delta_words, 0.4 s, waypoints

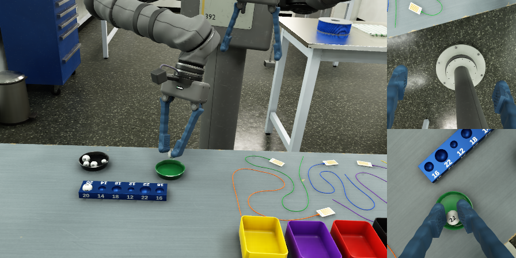R -26 415 686, -18 94 -30, -86 0 52, 17. L 160 235 889, 0 100 0, -93 0 37, 124. Camera 480, 3 47 88, 100 -6 0

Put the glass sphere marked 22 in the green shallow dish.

R right 3 down 3 away 5 tipaway 1 close 3 L tipaway 0
